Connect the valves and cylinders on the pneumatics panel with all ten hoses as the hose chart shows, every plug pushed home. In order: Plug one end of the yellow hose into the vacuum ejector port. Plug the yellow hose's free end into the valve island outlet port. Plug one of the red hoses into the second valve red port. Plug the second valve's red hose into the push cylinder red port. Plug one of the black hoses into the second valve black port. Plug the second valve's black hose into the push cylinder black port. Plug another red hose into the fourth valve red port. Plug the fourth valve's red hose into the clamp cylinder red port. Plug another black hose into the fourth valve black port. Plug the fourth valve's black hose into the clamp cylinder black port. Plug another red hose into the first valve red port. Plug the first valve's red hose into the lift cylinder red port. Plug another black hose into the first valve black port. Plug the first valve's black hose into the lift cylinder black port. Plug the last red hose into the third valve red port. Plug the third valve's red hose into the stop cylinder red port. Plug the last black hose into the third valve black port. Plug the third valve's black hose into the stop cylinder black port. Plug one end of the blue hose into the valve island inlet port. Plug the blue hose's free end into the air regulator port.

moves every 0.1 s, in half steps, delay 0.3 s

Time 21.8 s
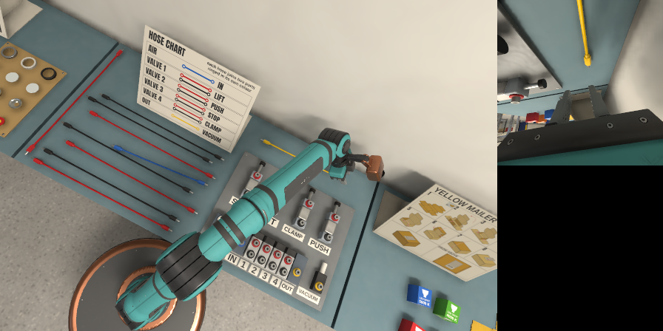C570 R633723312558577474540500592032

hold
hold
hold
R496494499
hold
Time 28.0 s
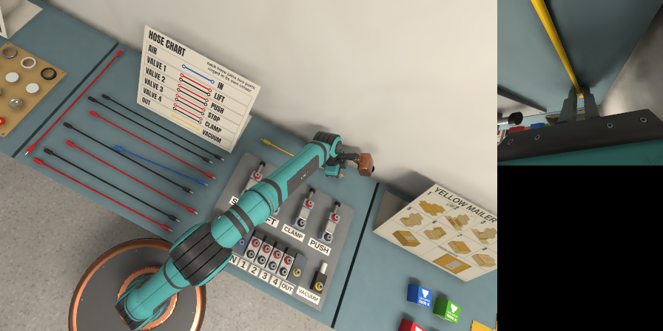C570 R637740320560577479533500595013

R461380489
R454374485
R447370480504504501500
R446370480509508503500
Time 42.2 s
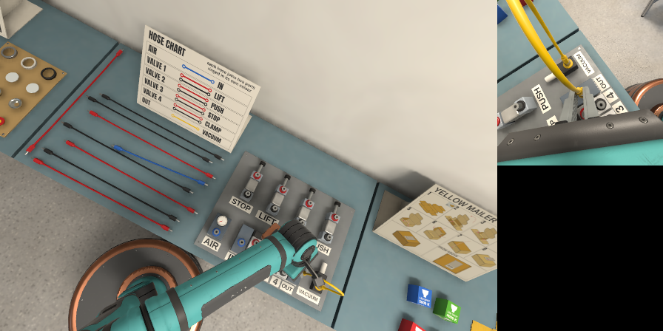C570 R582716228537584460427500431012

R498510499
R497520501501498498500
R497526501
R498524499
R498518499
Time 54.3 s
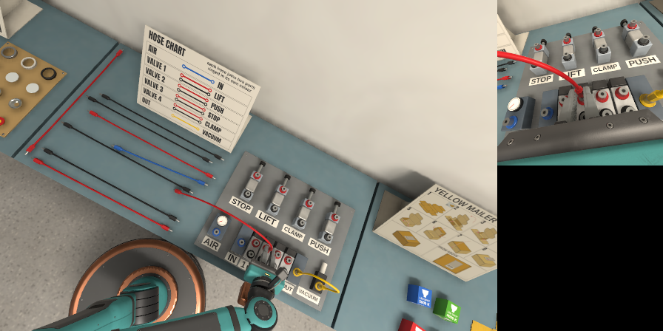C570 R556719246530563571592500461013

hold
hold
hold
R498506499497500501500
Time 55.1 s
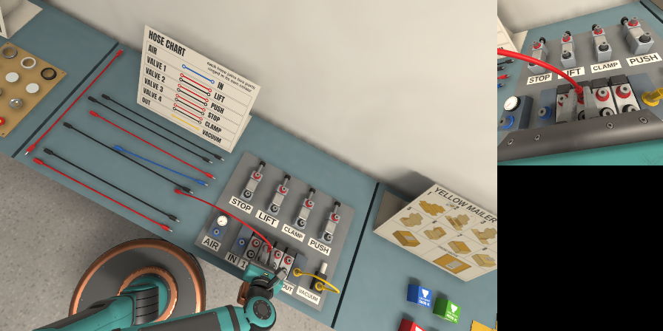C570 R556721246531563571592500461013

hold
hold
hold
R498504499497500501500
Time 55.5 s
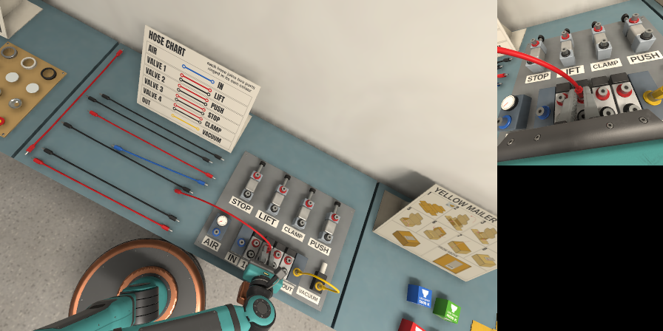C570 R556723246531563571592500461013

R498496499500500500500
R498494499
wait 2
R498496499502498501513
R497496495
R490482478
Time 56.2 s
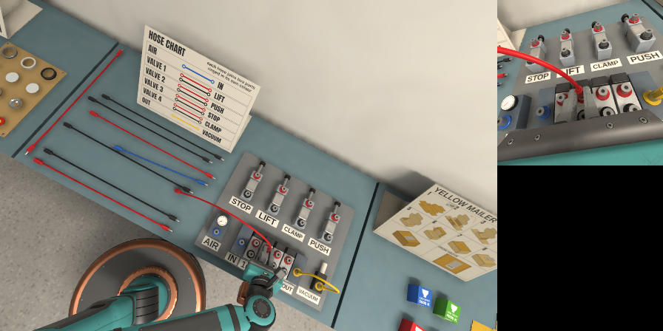C570 R556723246530564571592500461013

R480464458
R469442435
R461430426
R448426441499498497500
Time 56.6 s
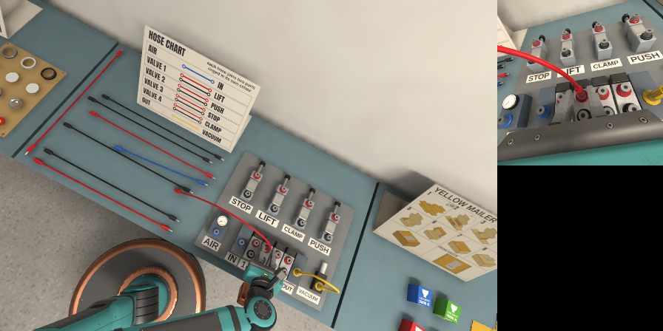C570 R555722245529563572592501461026

R433428467492492491500
R414432505479474474500
R401436531466454455500
R403446544454436441500
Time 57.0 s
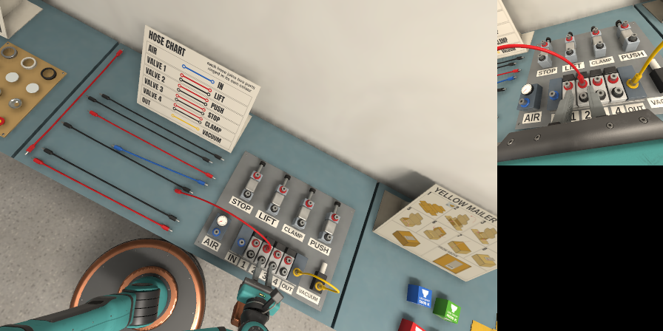C570 R547708232530563571593499462026

R414454543450424435500
R425462542448418434500
R431468544449414437503
R433476543451416444500
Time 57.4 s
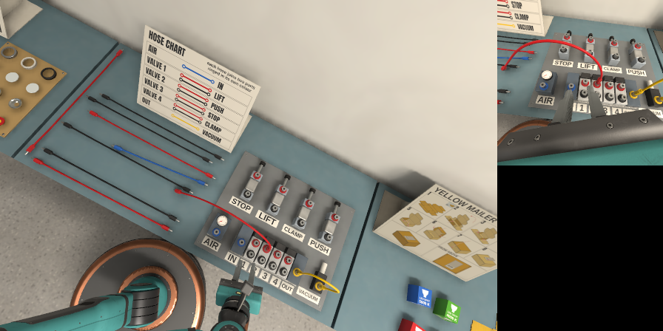C570 R532699237529569566595472488026

R437484542456420449500
R442490542460424455500
R445498545463424460500
R447504546462424462500
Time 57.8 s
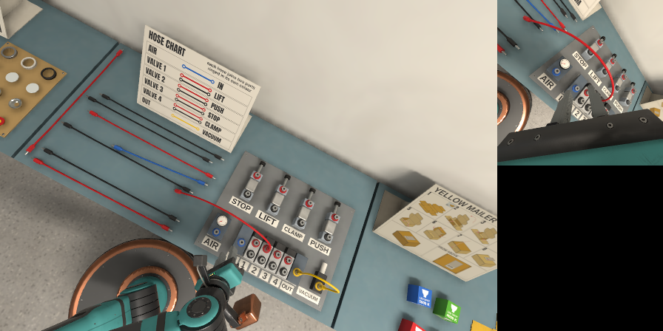C570 R518693245526579556566443549029

R449512546463422465500
R448518548463420467500
R445526551460414468500
R444530555460406468500
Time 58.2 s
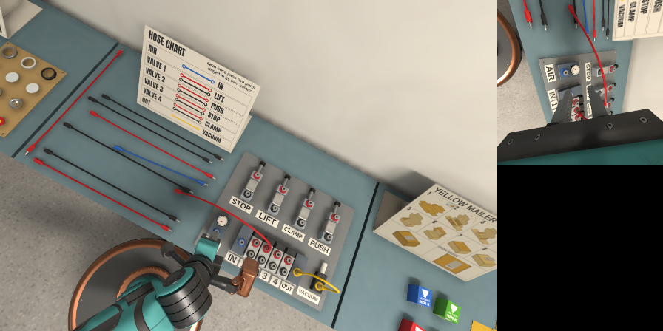C570 R508692253524585546515449585029

R441534556459400470500
R439536558459396472500
R436538561458394475500
R436538561458390480500
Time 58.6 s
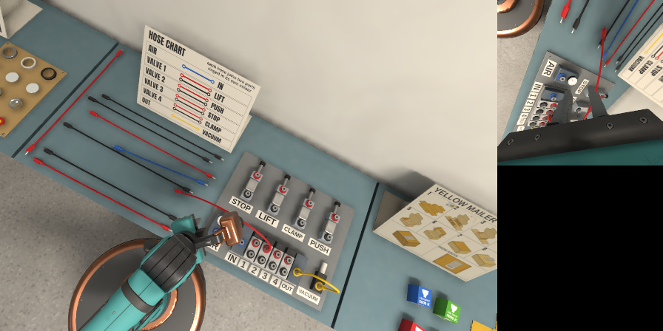C570 R496697264521591535449480584029

R436538561459390484500
R434538558462388487500
R434540558463388492500
R436544561463388496500
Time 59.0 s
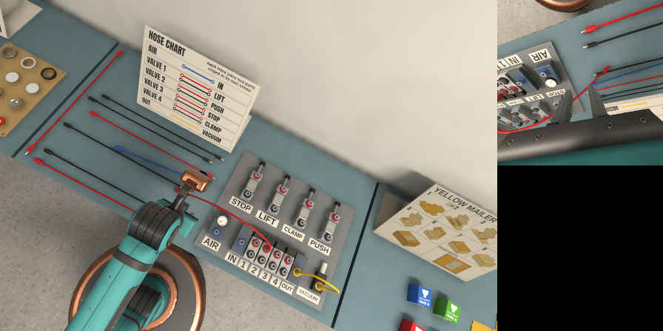C570 R486703273519595523409508541029

R439550568466394499503
R443558582470402503500
R455560584478424503500
R473556575486454504500
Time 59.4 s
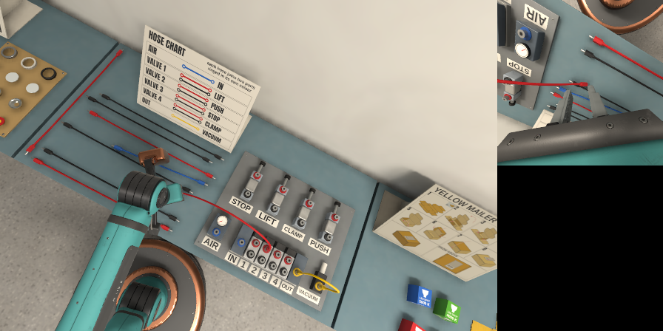C570 R474710284514598511407517467029

R488538549494482504500
R496518524499496504500
hold
hold
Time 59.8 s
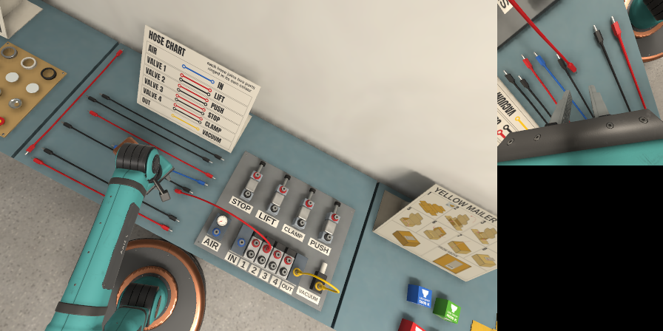C570 R465720299511599501436508423032

R501500498500500500500
hold
R504504495501498504500
R512510489504494514500
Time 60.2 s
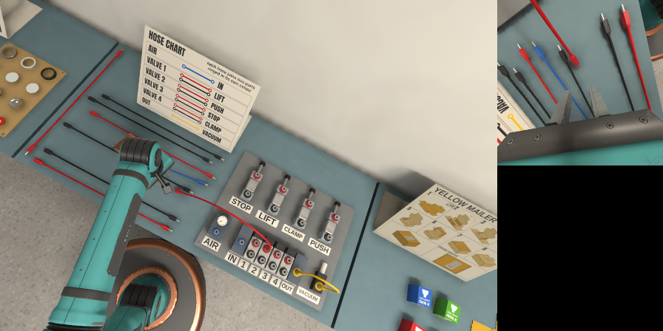C570 R465723302510600501438507422032

R523518482509488524500
R528524480511482535500
R531530477514478540500
R533532477513478538500
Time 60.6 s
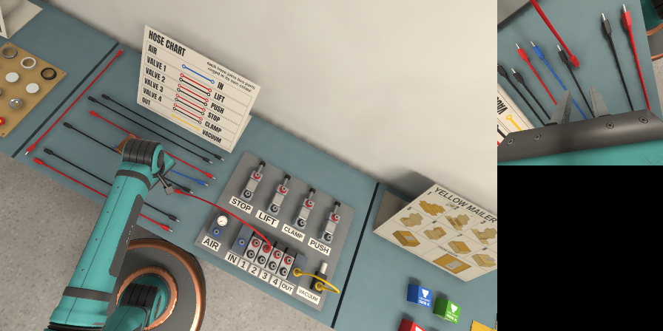C570 R466724301504600502440504420032

R531536477511484529500
R525538483
R517536487
R509528492
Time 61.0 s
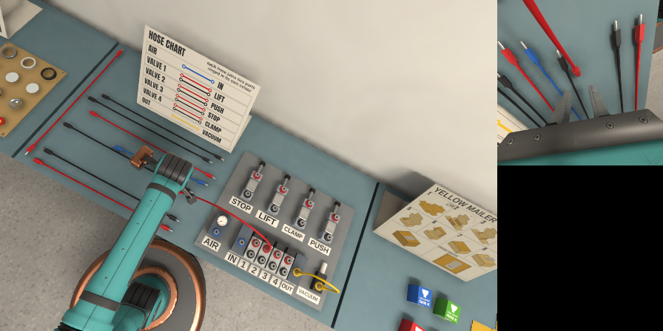C570 R473730297480597509451498413032

R504518495
R501508496
R501500498500500500467
hold
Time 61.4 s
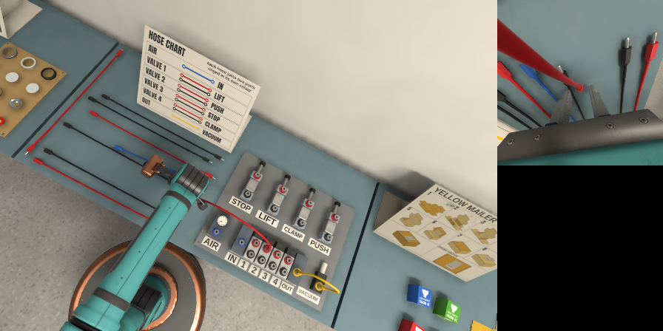C570 R476737295475596510453497412032

hold
hold
hold
hold
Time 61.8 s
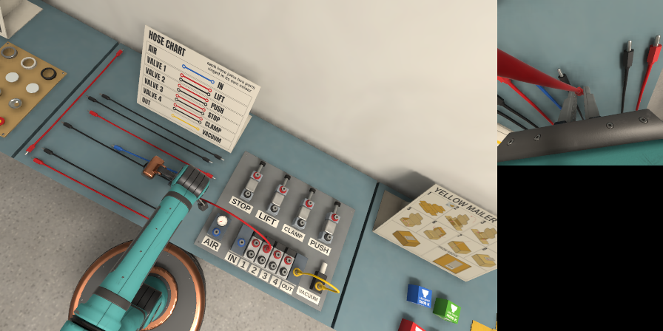C570 R476737295475596510453497412013

R501474498
R505448497
R522420497
R543410497498502499500
R573414501495504496500
R599428506489506494500
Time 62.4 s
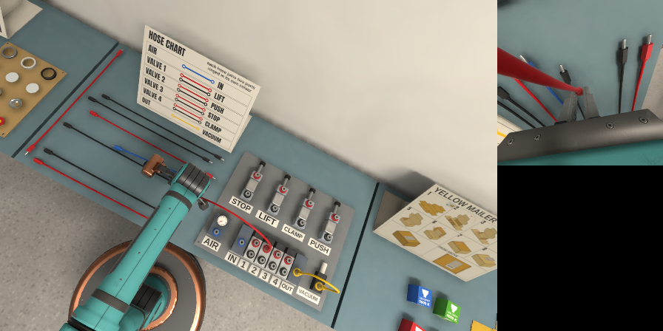C570 R477730295475596510452497412013

R618446507482510490500
R625456510478514484500
R628462509473518480500
R630464509472520478500
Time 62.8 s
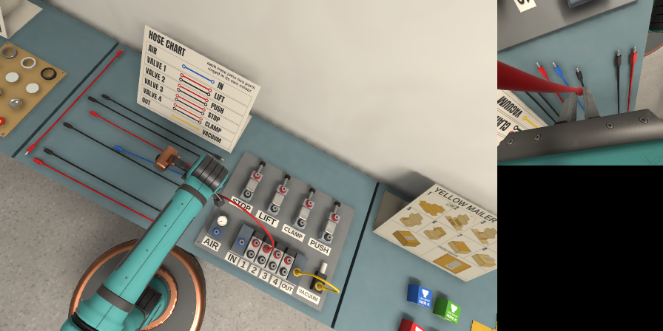C570 R491717296477597507450495414013

R630468509472520476500
R630470507475520475500
R630476501475520475500
R632484497475520473500
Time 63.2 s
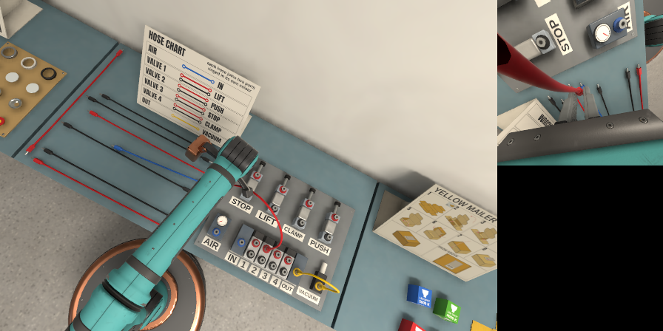C570 R518709298490599491438487423013

R633492493475520473500
R632498489476518471500
R632502485476518471500
R630504484477518469500
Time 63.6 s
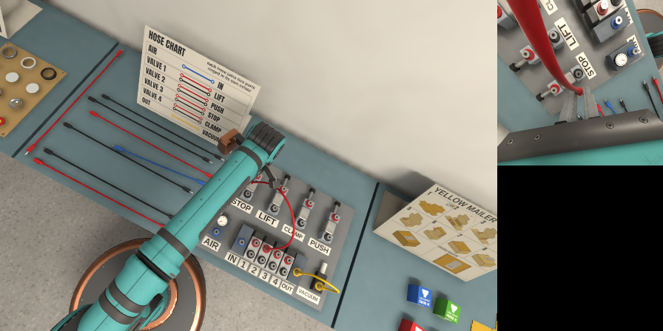C570 R542706299503597477426487434013

R632504485478518470500
R632504485480516470500
R632504478484512473500
R628504469487510477500
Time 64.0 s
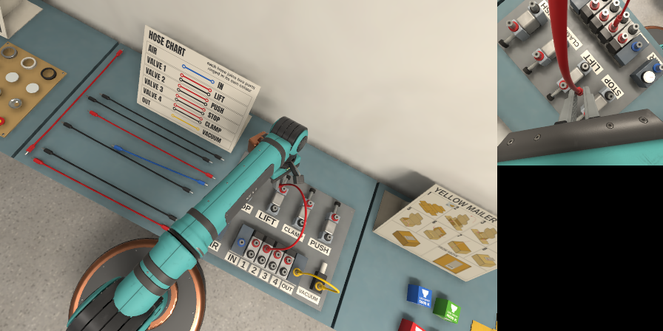C570 R563706297515592463418491444013

R626502457492506485500
R625502447
R623504440
R620506437
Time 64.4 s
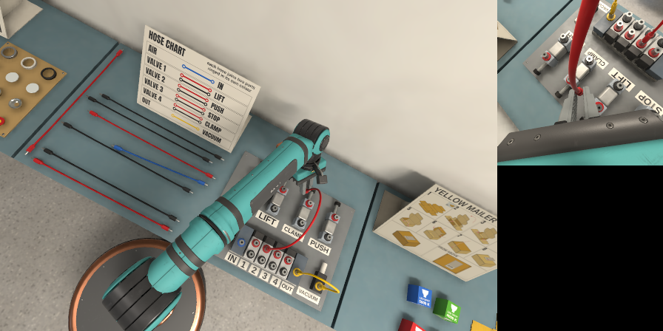C570 R590707292525585453412499452013

R606514440
R587524447
R557532460
R532534473
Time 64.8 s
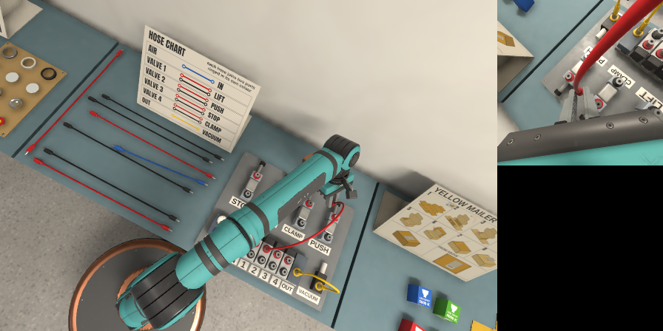C570 R613709281526584453412500452013

R511524487499500497500
hold
hold
R498496499
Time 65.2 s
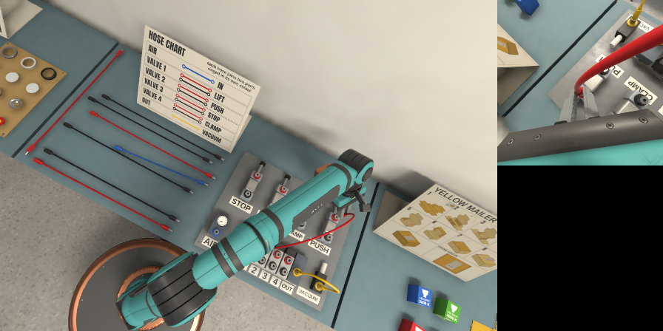C570 R621715275526584452412500452013

hold
hold
hold
R496496501
hold
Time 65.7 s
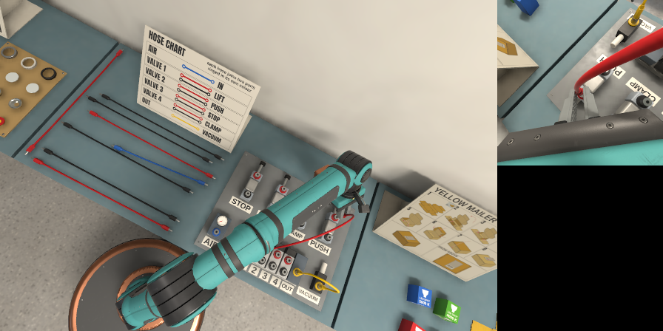C570 R621716275527584452412500452013

hold
R497496501
hold
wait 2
R498508499
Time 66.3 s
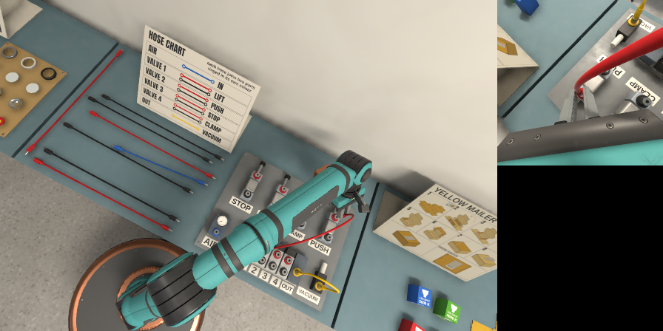C570 R621715275527584452412500452013

R498518499
R498526499
R498524499
R498518499
R498510499
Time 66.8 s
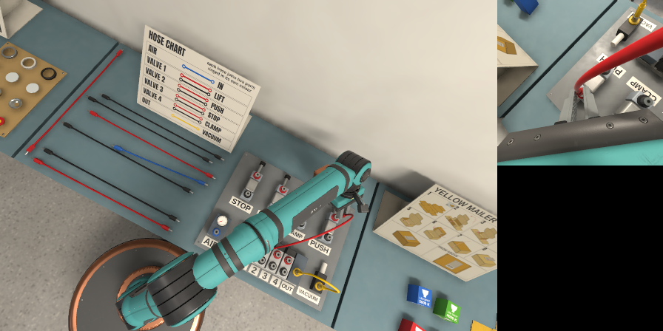C570 R621718275527584452412500452013

R497506501
hold
hold
hold
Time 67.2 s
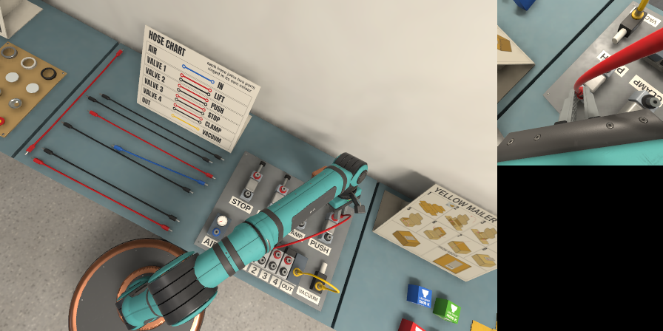C570 R621721275527584452412500452013

R498508499501498503500
R498516499503498503500
R498522499
R498522499504500501500
R498522499
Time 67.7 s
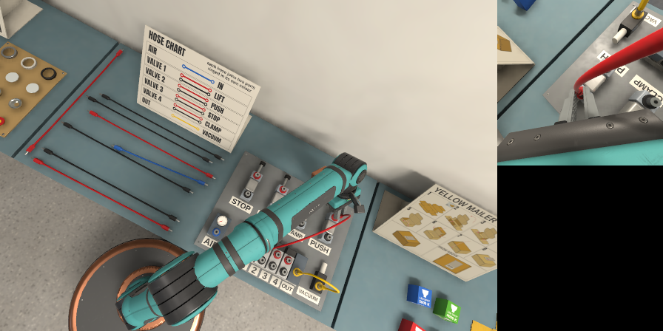C570 R621721275527583452412500452013

hold
hold
R498502499
R497494501500500500500
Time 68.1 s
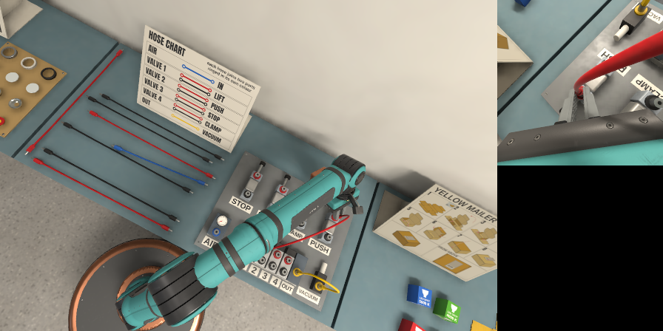C570 R621723275527584453413500451013

R497492501
hold
hold
R498496499500500500514
R497494503
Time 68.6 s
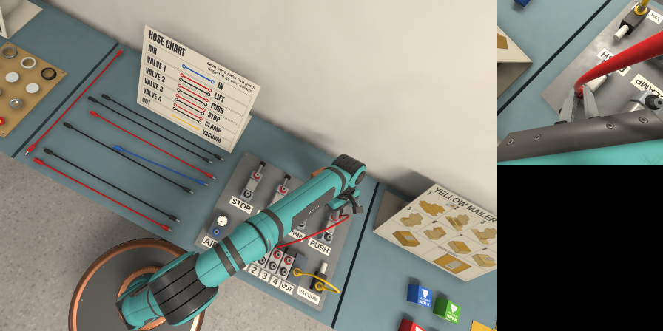C570 R621723275526584452413500452013

R486480516
R468462534
R439452556
R413454572
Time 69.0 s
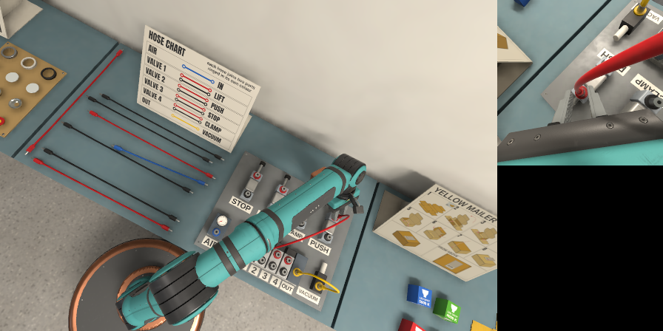C570 R621723275526584452413500452027

R395466581
R385478580
R377484571501504498500
R369484558504508493500
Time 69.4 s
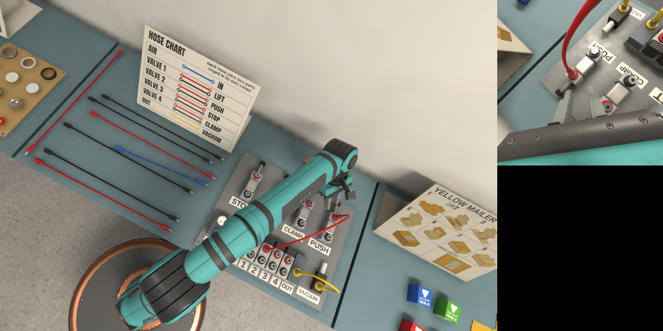C570 R609715286526584452413500451027

R364484541509520484500
R359484525517536474500
R360486510525554462500
R361486500530566453500
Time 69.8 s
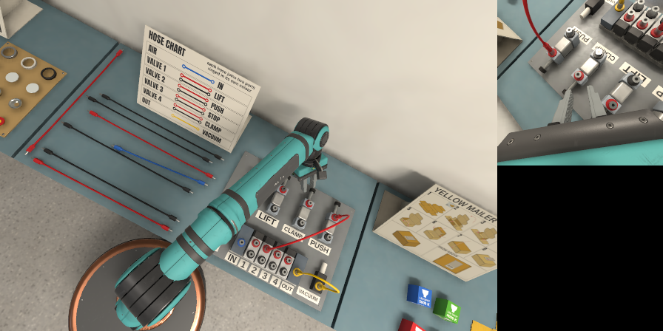C570 R583712299528583453410505456027

R361484494537572447500
R361484494541574446503
R361484494543576447500
R361484494544576449500
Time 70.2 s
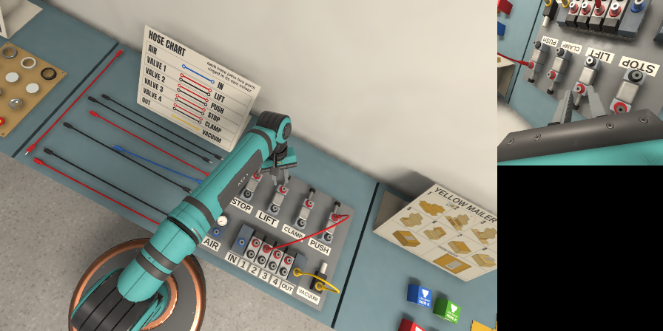C570 R561710301533583455406532489027

R361484492546576450500
R360484489548576451500
R361490481552574452500
R363500474554574452500
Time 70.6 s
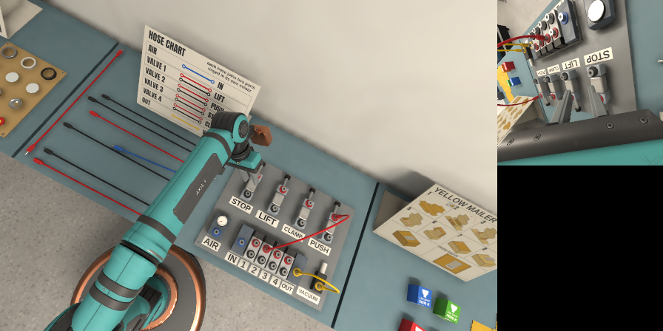C570 R532707299542582461435558550030

R370514459553572454500
R378530447554572459500
R388546431553568461500
R396556421554566463500
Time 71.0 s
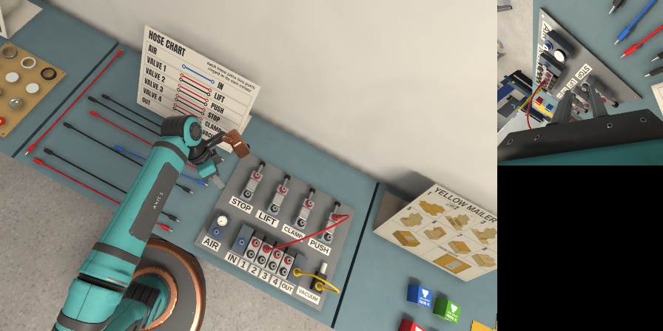C570 R509706296549580466480549585030

R403562417545554471500
R409562419537542478500
R423554432521526488500
R441542449510514495500
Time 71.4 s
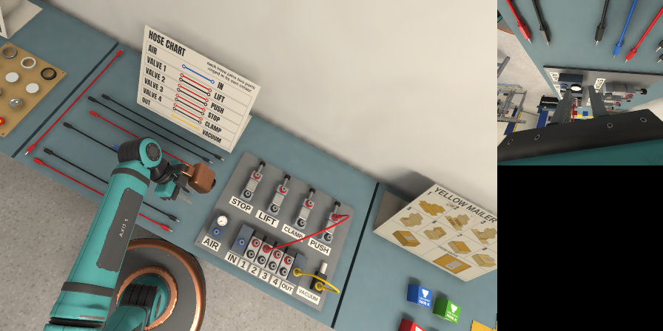C570 R486716281557577471532511594030

R466524470
R484510486
hold
hold
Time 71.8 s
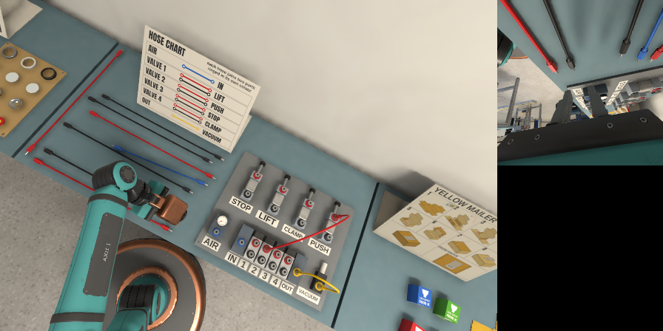C570 R475724272559576472543500590030

hold
hold
hold
R499498497
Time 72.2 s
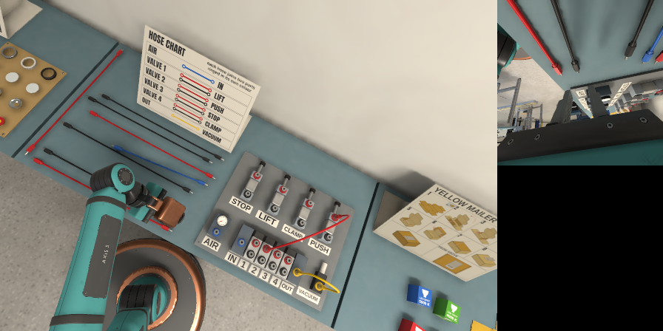C570 R474725271558577472544500590030

hold
R501500496
R501500498
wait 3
R497520497
R496542499
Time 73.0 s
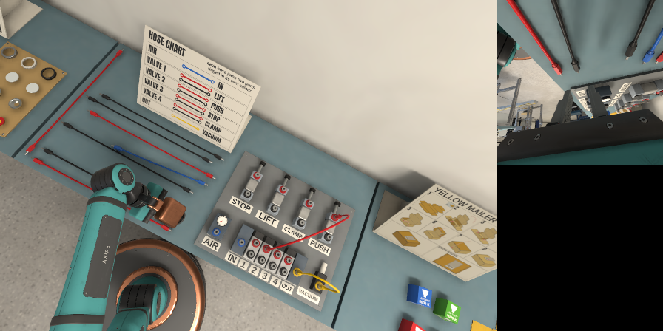C570 R475725271558577472544500590030

R496560499
R498562499
R499552497502502501500
R499538497
R499518497
